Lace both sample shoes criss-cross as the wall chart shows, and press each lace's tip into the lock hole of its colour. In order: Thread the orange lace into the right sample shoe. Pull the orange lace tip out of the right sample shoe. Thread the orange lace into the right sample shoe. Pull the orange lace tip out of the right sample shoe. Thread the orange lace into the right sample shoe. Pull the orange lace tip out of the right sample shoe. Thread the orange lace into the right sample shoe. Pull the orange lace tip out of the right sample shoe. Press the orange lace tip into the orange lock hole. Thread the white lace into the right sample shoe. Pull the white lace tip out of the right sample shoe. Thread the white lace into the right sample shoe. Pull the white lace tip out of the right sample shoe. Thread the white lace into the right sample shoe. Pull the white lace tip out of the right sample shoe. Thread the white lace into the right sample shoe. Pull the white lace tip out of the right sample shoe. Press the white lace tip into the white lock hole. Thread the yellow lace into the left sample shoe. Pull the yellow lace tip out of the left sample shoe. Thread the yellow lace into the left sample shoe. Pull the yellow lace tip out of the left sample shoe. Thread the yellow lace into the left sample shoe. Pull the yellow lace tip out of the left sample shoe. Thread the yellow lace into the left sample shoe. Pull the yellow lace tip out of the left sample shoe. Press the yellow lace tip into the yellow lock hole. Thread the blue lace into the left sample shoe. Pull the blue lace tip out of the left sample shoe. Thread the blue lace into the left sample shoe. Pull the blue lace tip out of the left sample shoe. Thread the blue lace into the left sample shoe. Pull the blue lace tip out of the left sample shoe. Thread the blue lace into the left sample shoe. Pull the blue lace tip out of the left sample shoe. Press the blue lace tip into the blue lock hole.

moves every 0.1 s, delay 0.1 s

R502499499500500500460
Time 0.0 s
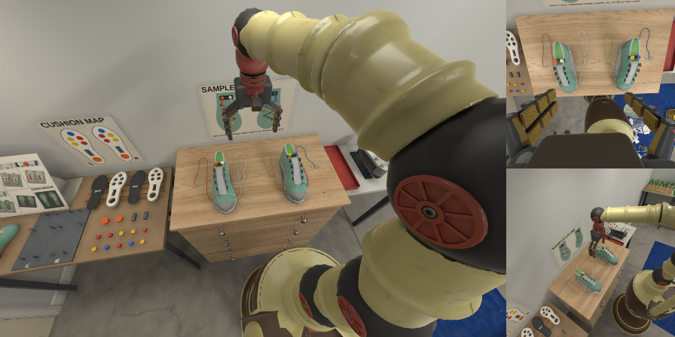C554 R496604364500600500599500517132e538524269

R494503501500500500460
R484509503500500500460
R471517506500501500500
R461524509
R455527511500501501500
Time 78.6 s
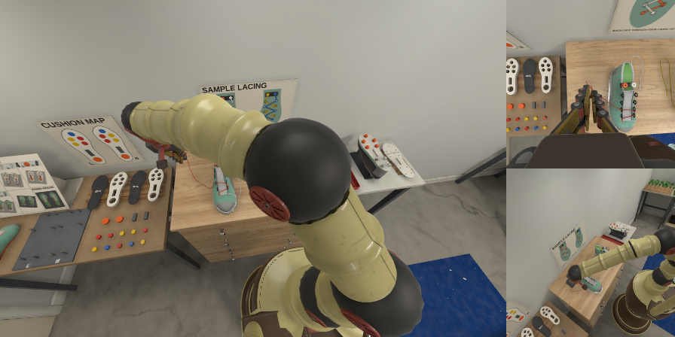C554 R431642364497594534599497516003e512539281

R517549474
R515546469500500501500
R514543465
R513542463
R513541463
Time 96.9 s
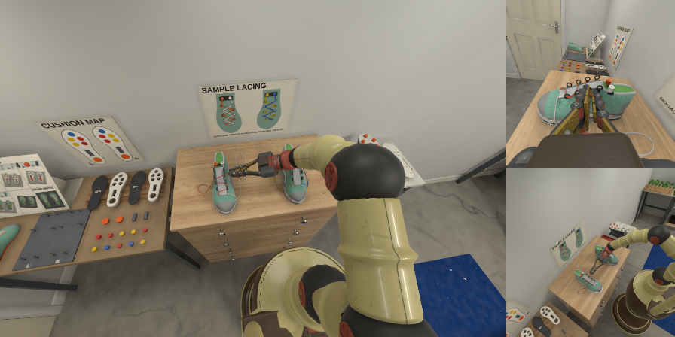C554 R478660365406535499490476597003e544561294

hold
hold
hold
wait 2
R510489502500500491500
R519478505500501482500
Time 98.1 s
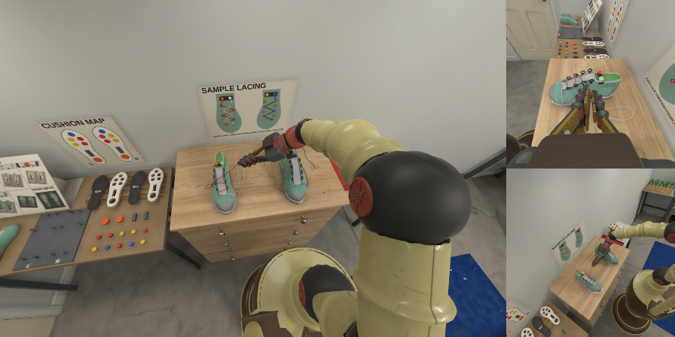C554 R489642368426567505500492600003e543543273

R517447500481527492500
R517447500482528493500
R517448500483529493500
R517448500484530494500
R517448500486531495500
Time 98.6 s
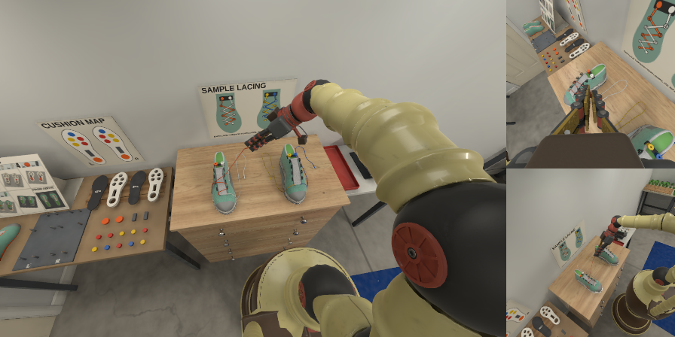C554 R497616369442580515548519586003e543534257

R517448500487532496500
R517448500488532496500
R517449500489533497500
R515452502491531498500
R510463510494525499500
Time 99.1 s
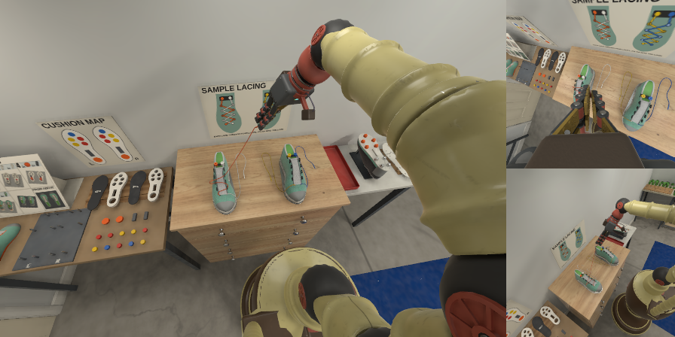C554 R505590369459588526587529541003e544530247

R505476519496516499500
R499490527498508500500
R496501530
R494513525501501499500
R493524517501501497500
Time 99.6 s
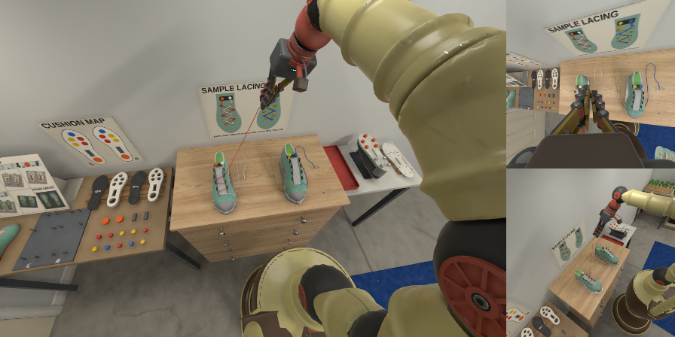C554 R506583379466590528594529521003e543528258

R491538505502501495500
R489550495502501494500
R487560490502501493500
R487562490502501492500
R486564491501501491500
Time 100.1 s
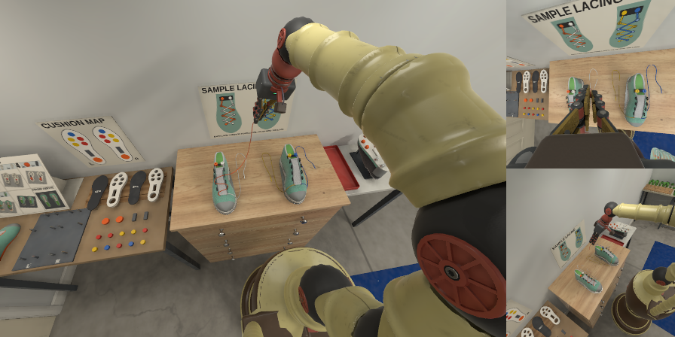C554 R499606381476592531596519519003e542531260

R486564490501501492500
R488564487501501493500
R491563483502501494500
R494559478501501495500
R496555474501500496500
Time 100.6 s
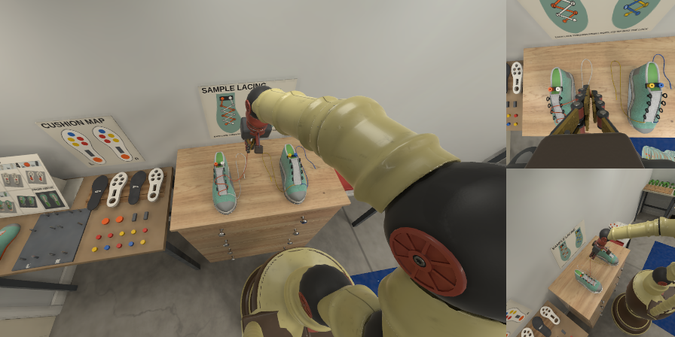C554 R493640375490594533599505517003e540534264

R499551470501500497500
R502548467
R504545464
R506543463499500500500
R506542463
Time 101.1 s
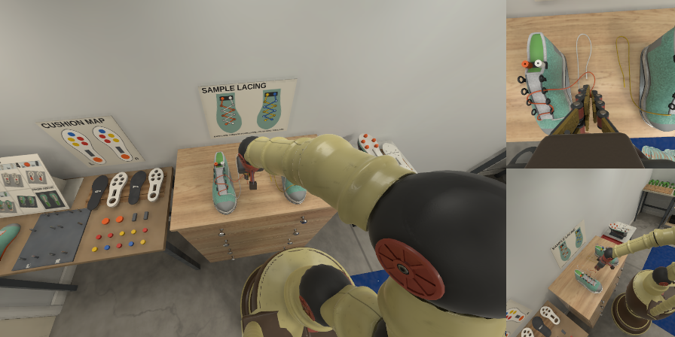C554 R492665359494594535599500516003e540538263

R506539464
R506532467
R505523470
R505514473
R505508476499500500514
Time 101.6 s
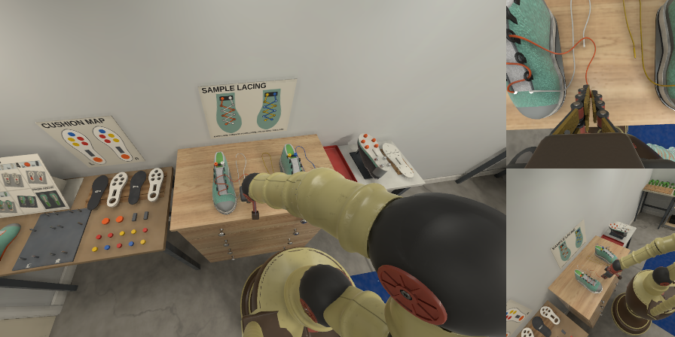C554 R495682343494594535599500516003e542543259

R505504485499500500512
R502502494
hold
hold
hold
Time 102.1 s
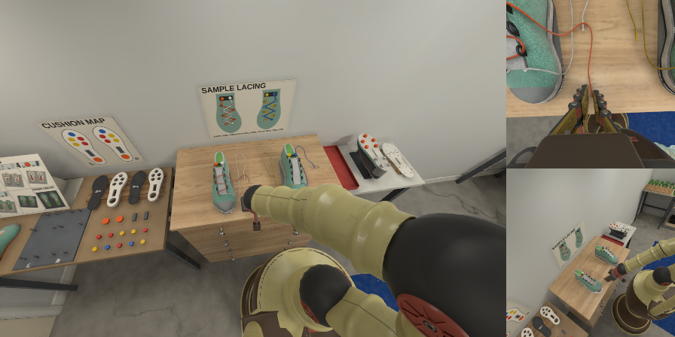C554 R495684338494594535599500516017e543543258

R502498502498500500500
R501497508491500499500
R500496516484500497500
R497497522479500496500
R496498521478500497500
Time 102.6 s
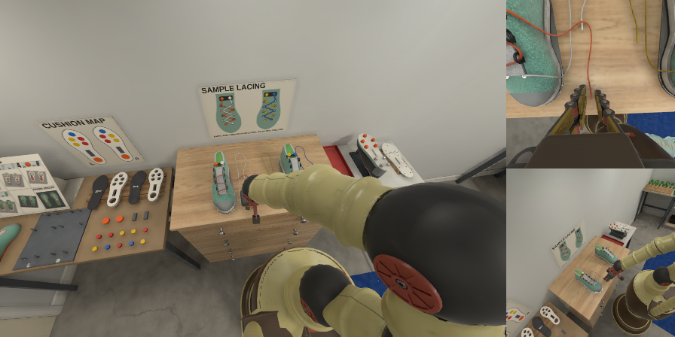C554 R495683342497598520599500516018e535539272

R498499514484500498500
R501500507492500499500
Re500516499
R502499499500500500500
hold
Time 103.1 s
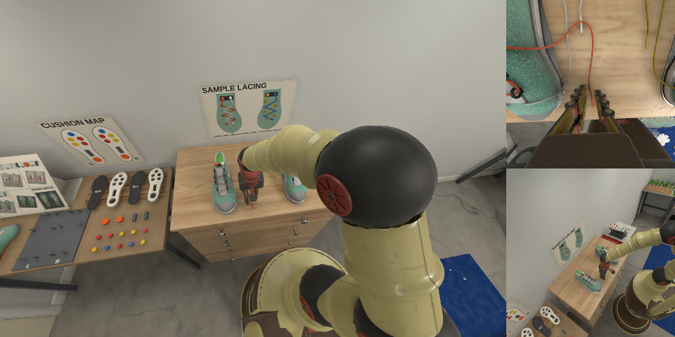C554 R495683346500600500599500516018e532541279

hold
hold
hold
R502503499500495500500
R503507498500491500500
